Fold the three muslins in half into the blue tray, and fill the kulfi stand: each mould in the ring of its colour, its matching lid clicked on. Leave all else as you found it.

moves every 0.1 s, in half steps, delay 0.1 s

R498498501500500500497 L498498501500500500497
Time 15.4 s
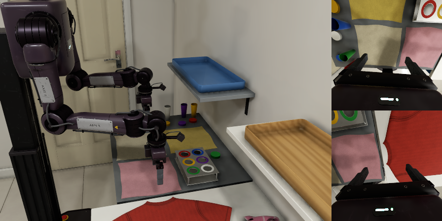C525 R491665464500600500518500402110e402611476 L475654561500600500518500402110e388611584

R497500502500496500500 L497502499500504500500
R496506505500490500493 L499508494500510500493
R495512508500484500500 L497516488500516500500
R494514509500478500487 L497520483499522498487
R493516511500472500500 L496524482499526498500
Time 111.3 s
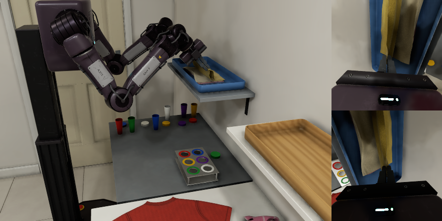C525 R546589552567573515571432516002e452602498 L535589602566573515428568484003e431601622

R474524495501500497500 L475524497
R479518496501500495500 L479520496501500497500
R484512496 L485512495
R489508497 L490508499
L495504499
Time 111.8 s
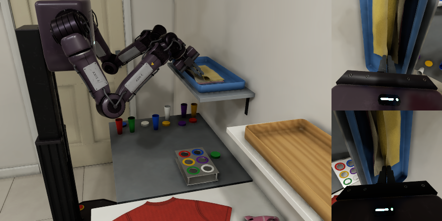C525 R540595550569570516569429516002e446605490 L529595601569571516431570484003e423603629

hold
hold
L497498499501500497500
hold
hold
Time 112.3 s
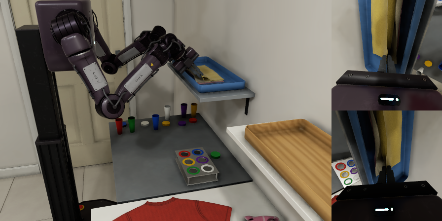C525 R540596550569571516569429516002e446605489 L528596601569571516431571485003e423603630

hold
hold
R492502498499500505500 L493500500499500505500
R487504498499500510512 L487502498497500511511
L490502499498500508500
R495500499499500503500
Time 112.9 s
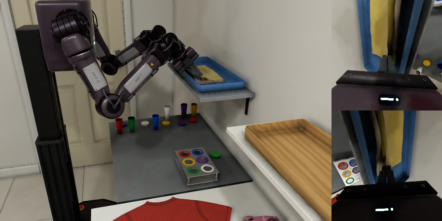C525 R539596550566573516571432516002e445605492 L527596601566573515428568484003e423604627

hold
L497498499
hold
R497496499500500500506 L497498499500500500506
R495492499498500501500 L495494499501500502500
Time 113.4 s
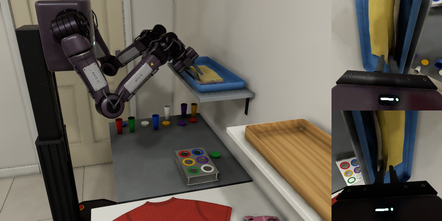C525 R538596550565574515572433516014e445606493 L527596601565574515428567484014e423604626

R492486498499500503506 L492488498499500503506
R489480497499500503500 L489480497498500504500
R487476498499500505508 L486476497499500505508
R485472498497500507500 L484472496500500507500
R484470496498500508506e517490520 L484468496498500508506
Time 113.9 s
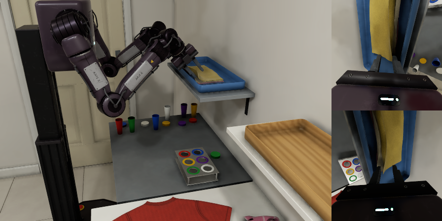C525 R537592550563576515574435517034e446605496 L525593600563576514425565483034e424605621

R484468496498500508500e521490522 L485466498498500508500
R487470498498500508500e520490525 L487470498498500508500
R492482498 L492482498
hold
hold
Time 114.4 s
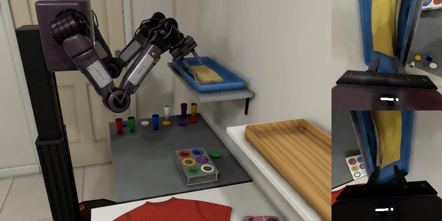C525 R534585549558581513578441518040e450603501 L522586600558581512421559482040e429604613

hold
R501494506 L502494499
R507490512 L511490498
R513488518 L517488497
R517486525 L524488497
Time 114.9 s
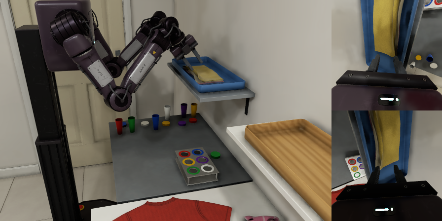C525 R535584551558581513578441518040e452602502 L524584599558581513421559482040e430603613

R520488530499500503500 L528488497501500502500
R522490531 L528490497499500503500
R523494530499500503500 L529496498499500503500
R524500528 L532500499499500503500
R524504528499500503500 L532504499499500503500
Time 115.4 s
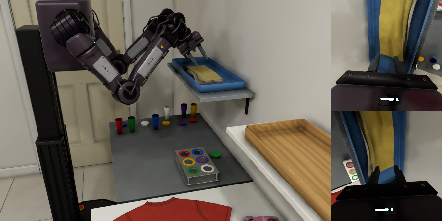C525 R542582559556582513580443518040e459597507 L533583599555582513420557482040e438599612

R525510525500500504500 L531508500499500503500
R519518524499500505500 L524516502499500505500
R513524520499500505500 L517524501497500507500
R503530512500500507500 L504532500497500507500
R489536505498500508500 L491536496500500507500
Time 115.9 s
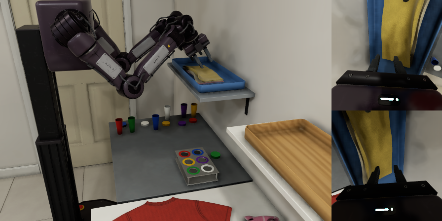C525 R548587566551585512583447519040e462593512 L540588599551585511417552481040e442595610

R475532497498500508500 L475532494500500507500
R464524491500500507500 L465524493498500508500
R465516493 L465516493
R471512494498500501500 L471512494
R481508495 L479510496
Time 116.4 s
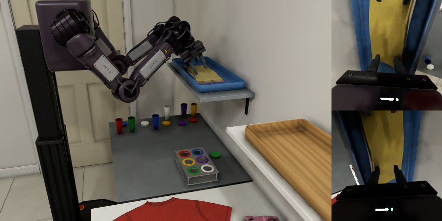C525 R541595565547588511586452519040e458597511 L534595598546588510414547481040e438599609

R489506497 L487504498
R495502499
L497500499
hold
hold
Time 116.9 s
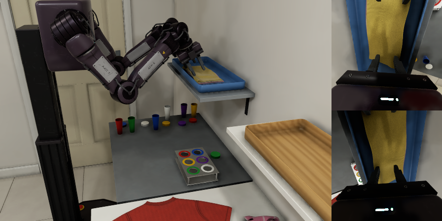C525 R539596564546588510586453520040e457598510 L532596597546588510414547481040e435600609

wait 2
R497488499 L497486499
R496474498501500497500 L496474500501500497500
R496460498501500495500 L496462500501500495500
R492454495502500492500 L491454501502500492500
R481454488502500492500 L479452501502500492500
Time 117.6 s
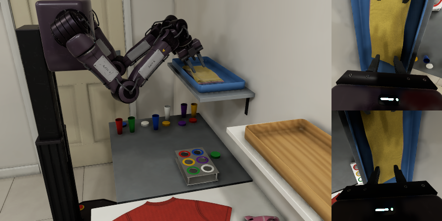C525 R539591564548587511585451519040e458597510 L531592598548587511415549481040e437600609

R470458478502500492500 L466456502501500490500
R462466472504502491500 L456466501501500490500
R458474469502502492500 L452476501502502492500
R461484470500502493500 L457484503503502493500
R468492478501500495500 L464490503501500495500
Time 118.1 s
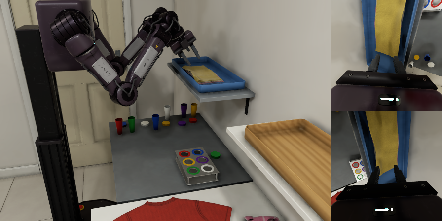C525 R531581558555583512581444518040e456599506 L523581598555583512419556482040e433602610

R479496485501500497500 L475496501501500497500
R487498489 L484498500
R492500495 L491500501502500499500
hold
hold
